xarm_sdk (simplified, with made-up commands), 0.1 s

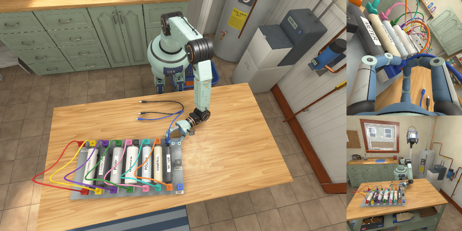R 619 -143 85, 45 -89 -9, -83 -45 32, 9, tips 0 -15 133, 8 9 132, -4 10 131. Base. Camera 884 -197 937, -42 12 -90, 19 98 4
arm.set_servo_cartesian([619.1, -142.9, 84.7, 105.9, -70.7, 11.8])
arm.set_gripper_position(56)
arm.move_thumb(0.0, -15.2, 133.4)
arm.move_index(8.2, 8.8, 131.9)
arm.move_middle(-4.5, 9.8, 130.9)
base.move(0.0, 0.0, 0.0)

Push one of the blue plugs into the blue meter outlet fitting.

arm.set_servo_cartesian([616.5, -139.7, 88.7, 105.5, -70.5, 12.1])
arm.set_gripper_position(124)
arm.move_thumb(0.0, -17.6, 132.6)
arm.move_index(16.2, 9.8, 132.9)
arm.move_middle(-16.5, 10.8, 132.9)
